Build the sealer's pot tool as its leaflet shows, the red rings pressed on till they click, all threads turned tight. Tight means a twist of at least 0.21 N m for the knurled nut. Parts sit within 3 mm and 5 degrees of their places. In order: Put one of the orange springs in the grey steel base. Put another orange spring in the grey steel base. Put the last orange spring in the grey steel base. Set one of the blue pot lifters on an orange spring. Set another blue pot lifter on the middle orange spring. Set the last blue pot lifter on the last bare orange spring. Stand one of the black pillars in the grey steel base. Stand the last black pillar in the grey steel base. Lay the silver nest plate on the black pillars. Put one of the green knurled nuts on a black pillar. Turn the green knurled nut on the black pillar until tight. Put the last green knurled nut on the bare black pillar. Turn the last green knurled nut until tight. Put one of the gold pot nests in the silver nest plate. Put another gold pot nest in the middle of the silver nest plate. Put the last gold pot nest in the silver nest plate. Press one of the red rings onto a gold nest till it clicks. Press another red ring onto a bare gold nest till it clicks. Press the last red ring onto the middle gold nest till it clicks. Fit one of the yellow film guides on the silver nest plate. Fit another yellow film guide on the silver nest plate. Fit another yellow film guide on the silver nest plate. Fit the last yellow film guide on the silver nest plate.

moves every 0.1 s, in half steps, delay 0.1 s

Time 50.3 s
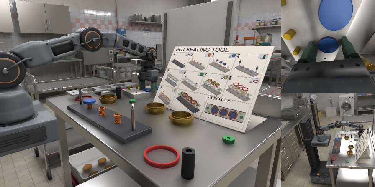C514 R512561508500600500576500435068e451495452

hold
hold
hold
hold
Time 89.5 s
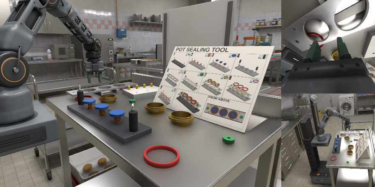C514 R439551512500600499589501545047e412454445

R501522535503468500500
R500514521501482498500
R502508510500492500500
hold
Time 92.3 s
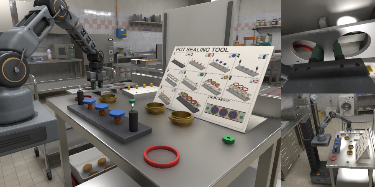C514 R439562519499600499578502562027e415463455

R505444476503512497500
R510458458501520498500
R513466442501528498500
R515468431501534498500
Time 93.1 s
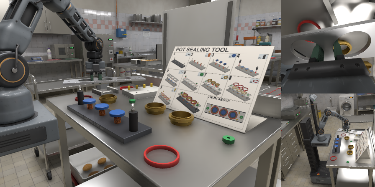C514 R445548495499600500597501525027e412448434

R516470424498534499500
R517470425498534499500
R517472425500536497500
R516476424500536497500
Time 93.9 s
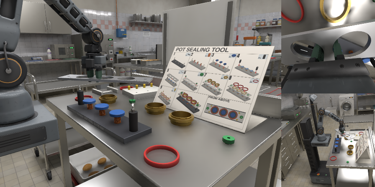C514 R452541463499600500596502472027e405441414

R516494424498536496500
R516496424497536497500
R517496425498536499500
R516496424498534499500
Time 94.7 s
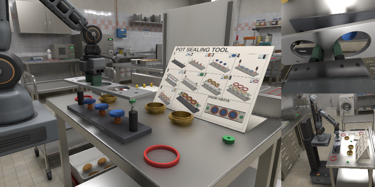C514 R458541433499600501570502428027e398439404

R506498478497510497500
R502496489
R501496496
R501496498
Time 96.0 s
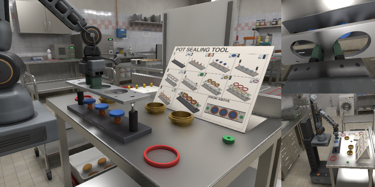C514 R459543430500600500567500425027e399439404

R500506500
R500506500
R498506499
R500508497
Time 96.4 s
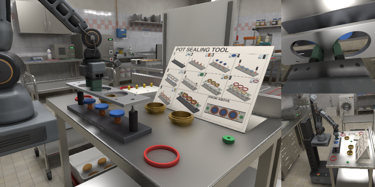C514 R459545431500600500567500425027e400439405

R501506498
R500506500
R500506500
R500506500
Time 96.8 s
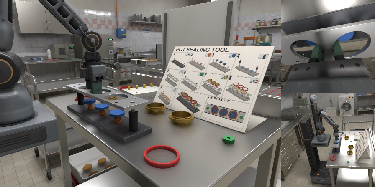C514 R459547430500600500567500425027e402440405

R501506498
R500506500
R500506500
R500506500
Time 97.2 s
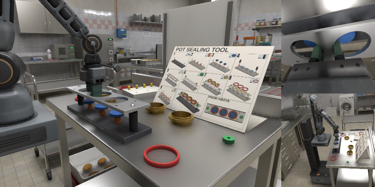C514 R459550431500600500567500425027e404440407

R500506497
R498508499
R500504500
R500500500
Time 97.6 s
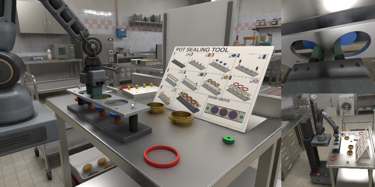C514 R459552430500600500567500425027e405440407

R500498500
hold
hold
R500502500500500500515
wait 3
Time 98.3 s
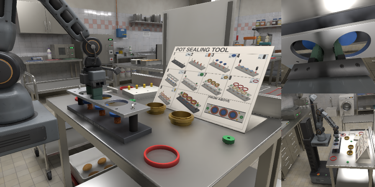C514 R459552430501600500567500425034e406440407

hold
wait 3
R500492500
R500482500
R500470500
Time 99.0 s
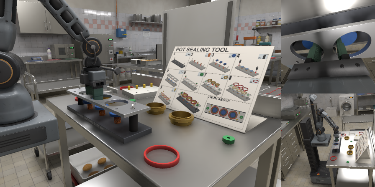C514 R459551430500600500567500425042e404440407

R502462501500500500507
R506462508
R516468519
R529484536
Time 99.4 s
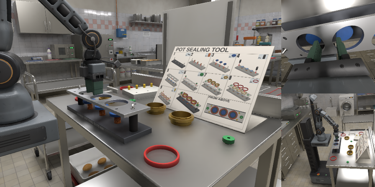C514 R459544431500600500567500425042e400440405

R543500554500502500500
R554510568
R561514577500502500500
R562524581
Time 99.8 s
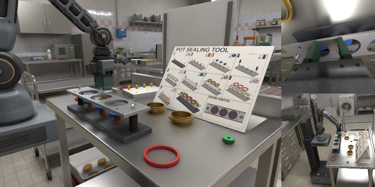C514 R468543442500600500566500425049e409441410

R561532579500502500500
R561538577
R559542575503502500500
R556546570
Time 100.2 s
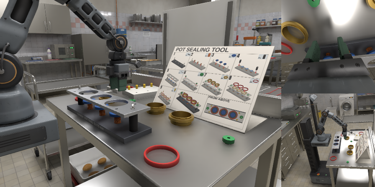C514 R482550460500600499565500424049e428450425

R550546565501502498500
R539538550
R526530534
R514518517
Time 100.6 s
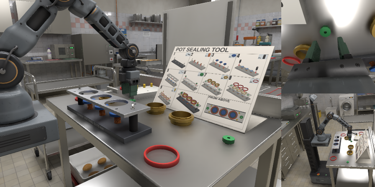C514 R491559473500600500564500423049e437459433

R506508508
hold
hold
hold
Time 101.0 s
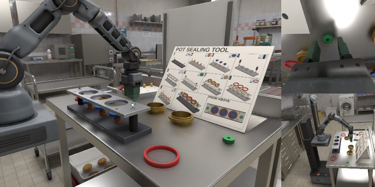C514 R492561474500600500564500423049e438460434

R502518501
R500534503
R500540503
R500532500
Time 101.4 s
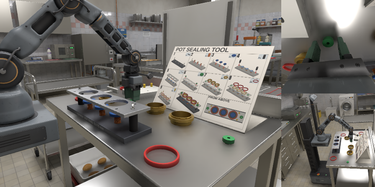C514 R492565475500600500564500423049e439462435

R500518500
hold
hold
R500500500500500500473
hold
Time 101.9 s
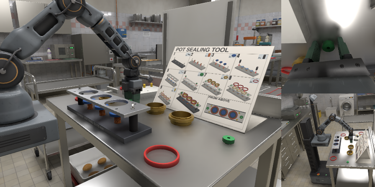C514 R492568475500600500564500423049e441464436

hold
hold
hold
hold
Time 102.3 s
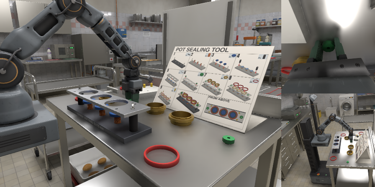C514 R492568475500600500564500423031e441464436

hold
hold
R500490500500500500490
R498478499
R488462495
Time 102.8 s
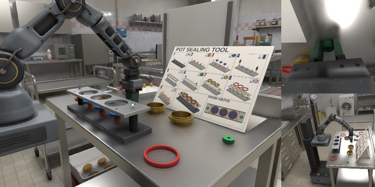C514 R492566475500600500564500423030e440463435

R474452491
R448446484
R426444475
R413446472
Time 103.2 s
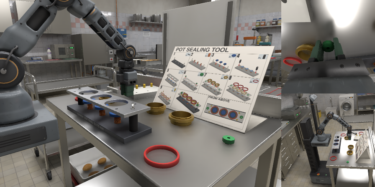C514 R482556471501600500564500423030e430453430

R411448471
R411450471
R409452471
R404456470
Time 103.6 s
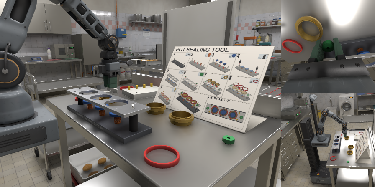C514 R464545465501600500564500423030e414444419

R404460470
R406466468
R411474471
R427482477
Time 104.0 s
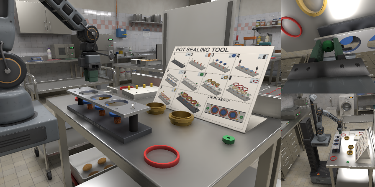C514 R444538458501600500564500423030e398439406

R448488484
R471494491
R487498497
R496500499
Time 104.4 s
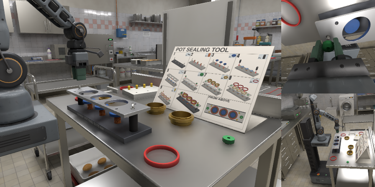C514 R437536456500600500564500423030e393439401

hold
hold
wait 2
R500502500
R500506497
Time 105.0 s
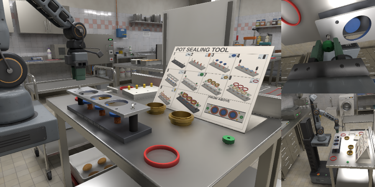C514 R436536456500600500564500423030e393439401

R500508497
R500510500
R500510500
R500510500
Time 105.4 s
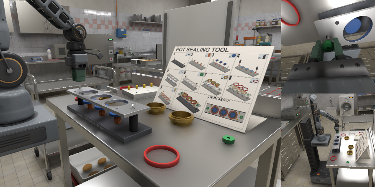C514 R436538455500600500564500423030e393439401

R500510500
R500510500
R500510500
R500510500
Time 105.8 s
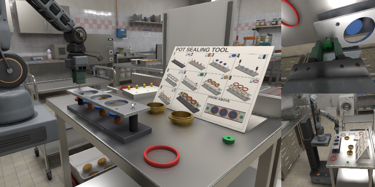C514 R436541455500600500564500423030e395439403

R500510500
R500510500
R500510500
R500510500
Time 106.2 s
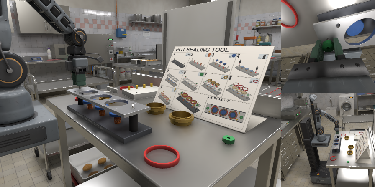C514 R436542455500600500564500423030e395439404

R500510500
R500510500
R500508500
R500506500
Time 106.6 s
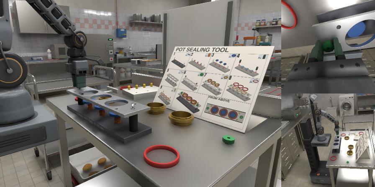C514 R436545455500600500564500423030e396439405

hold
hold
R500500500
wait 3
R500502500500544500504
R502502501500586500500
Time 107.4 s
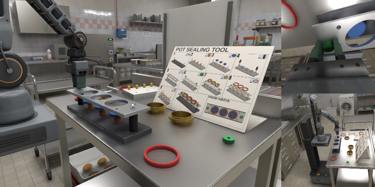C514 R436545455500600500562500421030e397439405

R502502501498606499500
R502502501498608499500
R502502501500608500500
R502502501500606500500
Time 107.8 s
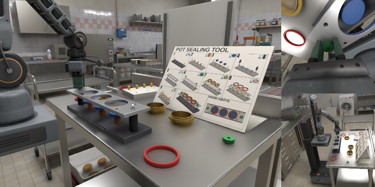C514 R436545455500600500491500400030e397439405

R502502501498608499500
R502502501498608499500
R502502501500608500500
R502502501500608500500
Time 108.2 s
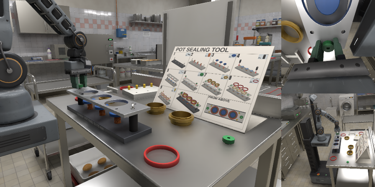C514 R436545455500600500430500428030e397439406

R502504501500608500500
R502504501498606499500
R502504501498606499500
R502504501500600497510
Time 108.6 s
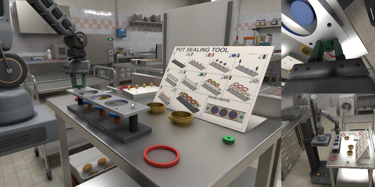C514 R436545455500600499400500507030e397439406

R502504501501566498500
R500502500500526500500
hold
hold
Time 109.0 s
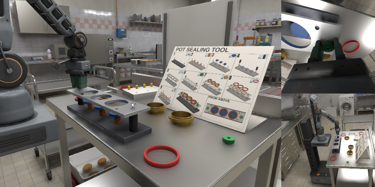C514 R436545455500600500410500544035e397439406

hold
hold
hold
R500500500500450500500
R500500500500400500500
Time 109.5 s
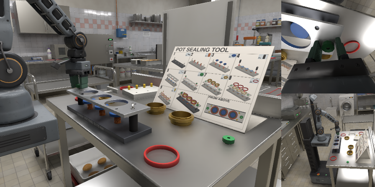C514 R436545455500600500405500532040e397439406

R500500500502378501500
R500500500502378501500
R500500500502378501500
R500500500500376500500
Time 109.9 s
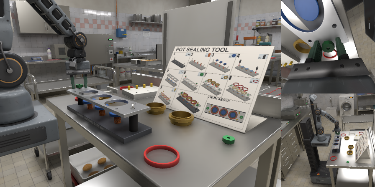C514 R436545455500600500410500457040e397439406

R501500498500376500500
R500500500500376500500
R500500500502376501500
R500500500502376501500
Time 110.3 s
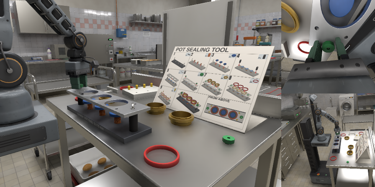C514 R436545455500600500490500401040e397439406

R500500500500378500500
R500500500500378500500
R500500500499376502500
R501500498499376502500
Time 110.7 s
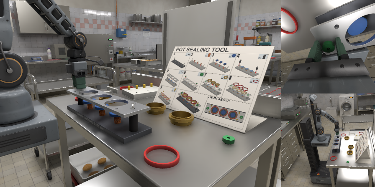C514 R436545455500600500563500422040e397439405

R500500500500376500500
R500500500502378501500
R500500500502378501500
R502500501500376500500
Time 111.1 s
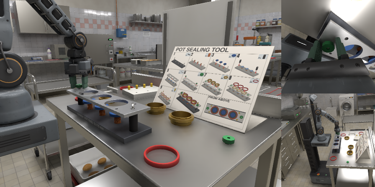C514 R436545455500600500599500512040e397439406

R500500500500376500500
R500500500500376500500
R500500500502378501500
R500500500502378501500
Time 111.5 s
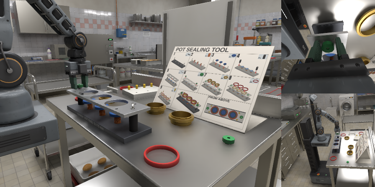C514 R436545455500600500552500585040e397439406

R500500500500376500500
R500500500500376500486
R500500500500376500500
R501500498502386501500
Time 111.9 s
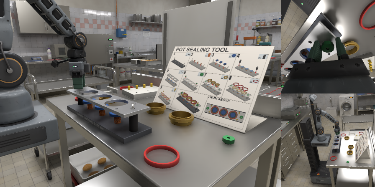C514 R436545455500600500476500597040e397439406

R500500500500428500500
R500500500500472500500
hold
hold
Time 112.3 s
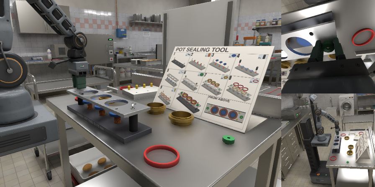C514 R436545455500600500437500578031e397439406

R500500500500500500493
hold
R500500500500500500504
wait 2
R500500500500548500500
R500500500500594500500
R500500500500612500500
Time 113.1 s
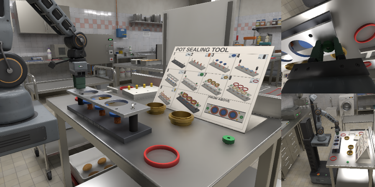C514 R437545455500600500466500594031e397439406

R500500500500614500500
R500500500498614499500
R499500502498614499500
R499500502498614499500
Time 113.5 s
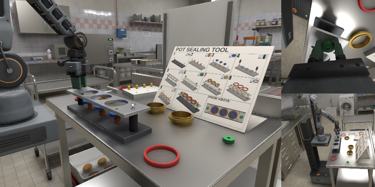C514 R437545455500600500546500589031e397439406

R499500502500616500500
R500500503500616500500
R500500503500614500500
R500500503500614500500
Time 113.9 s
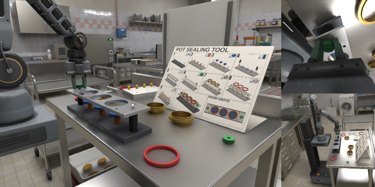C514 R436545455500600500594500535031e397439406

R500500503500614500500
R500500503498614499500
R502500501498614499500
R502500501500616500500
